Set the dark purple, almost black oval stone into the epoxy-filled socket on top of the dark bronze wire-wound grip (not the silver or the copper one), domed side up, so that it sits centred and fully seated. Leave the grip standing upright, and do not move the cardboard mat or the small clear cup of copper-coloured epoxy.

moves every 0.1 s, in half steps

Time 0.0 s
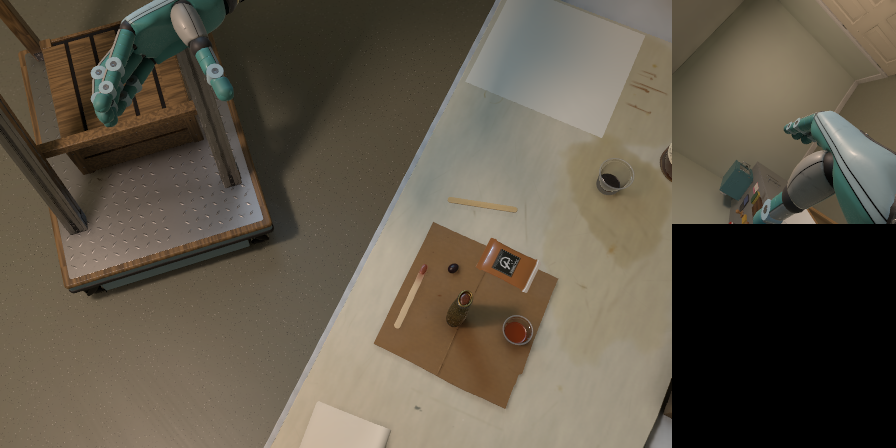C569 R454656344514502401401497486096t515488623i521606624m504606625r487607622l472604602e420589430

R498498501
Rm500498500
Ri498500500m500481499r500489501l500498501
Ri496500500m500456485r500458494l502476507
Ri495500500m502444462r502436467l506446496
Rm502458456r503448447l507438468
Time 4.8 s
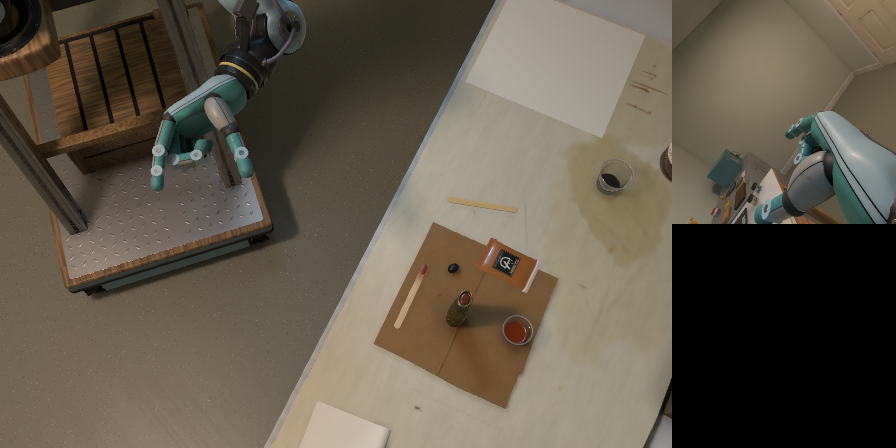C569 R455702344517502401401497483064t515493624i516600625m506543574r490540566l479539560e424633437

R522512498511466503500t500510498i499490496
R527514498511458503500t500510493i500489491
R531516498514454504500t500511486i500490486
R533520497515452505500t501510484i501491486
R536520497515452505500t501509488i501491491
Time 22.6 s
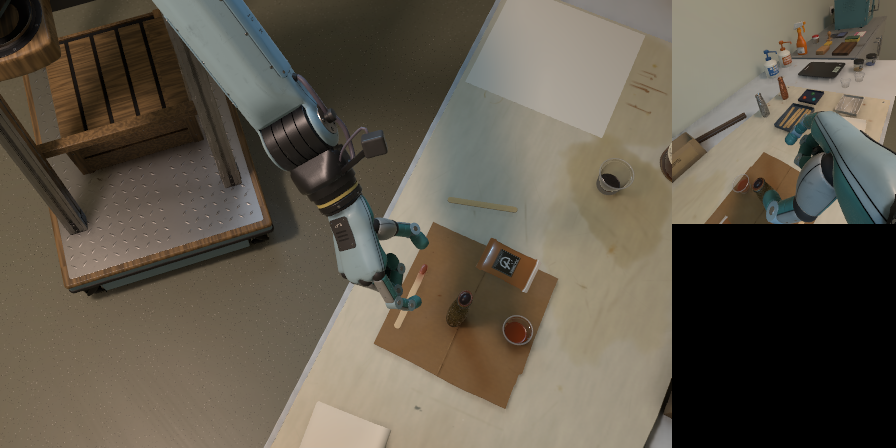C569 R522726320576564488484500401042t515508617i515586618m506544574r490541566l479539560e427641406

hold
R498498501
hold
hold
hold
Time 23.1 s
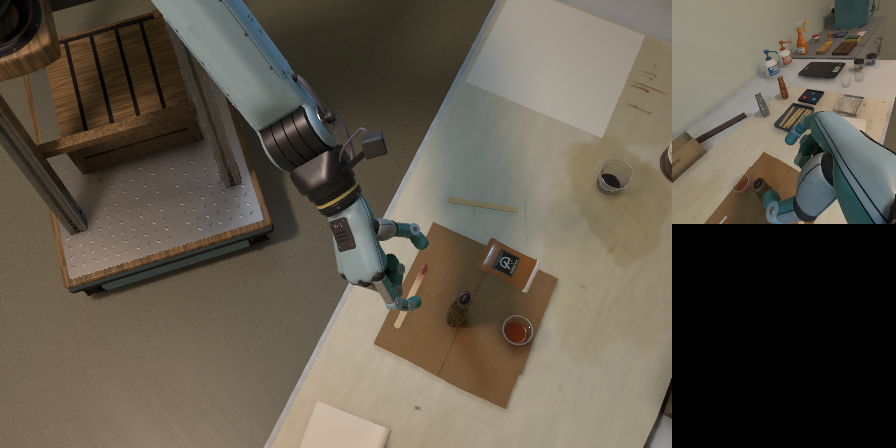C569 R522726319576564488485500401042t515508617i515586618m506544574r490541566l479539560e427641405

hold
hold
hold
hold
hold
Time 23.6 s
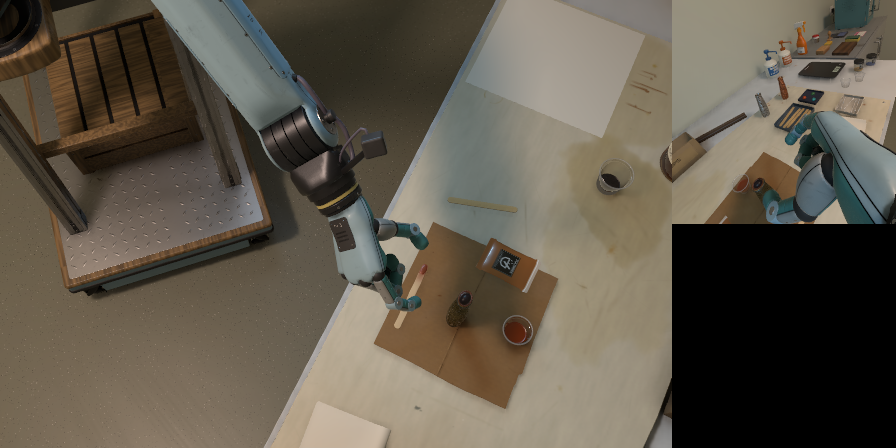C569 R522726319576564488485500401042t515508617i515586618m506544574r490541566l479539560e427641405

done
